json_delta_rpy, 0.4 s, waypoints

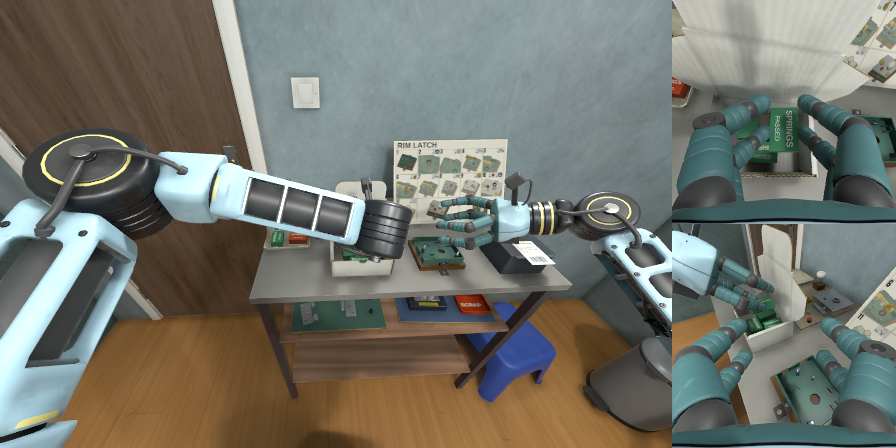R 551 -176 143, 31 89 -34, 95 -32 1, 69, tips 19 -43 131, 19 42 131, -19 43 131, -19 -42 131. L 554 -15 109, 80 3 -61, 17 -97 17, 24, tips 19 20 131, 19 -20 131, -19 -22 131, -19 22 131. Base. Camera 139 10 429, 79 10 -61, 13 -99 0

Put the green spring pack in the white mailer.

{"right": {"position": {"x": 0.1, "y": -0.1, "z": -0.2}, "thumb": {"thumb_x": 0.0, "thumb_y": 0.0, "thumb_z": -0.1}, "index": {"index_x": 0.0, "index_y": 0.4, "index_z": 0.0}, "middle": {"middle_x": 0.0, "middle_y": 0.1, "middle_z": -0.1}, "ring": {"ring_x": 0.0, "ring_y": -0.4, "ring_z": 0.0}}, "left": {"position": {"x": 9.7, "y": 3.0, "z": -14.7}, "rotation": {"roll": 0.1, "pitch": -0.5, "yaw": -0.5}, "thumb": {"thumb_x": 0.0, "thumb_y": 0.2, "thumb_z": 0.1}, "index": {"index_x": 0.0, "index_y": -0.3, "index_z": 0.1}, "middle": {"middle_x": 0.0, "middle_y": 9.0, "middle_z": -2.0}, "ring": {"ring_x": 0.0, "ring_y": -10.0, "ring_z": -3.0}}}
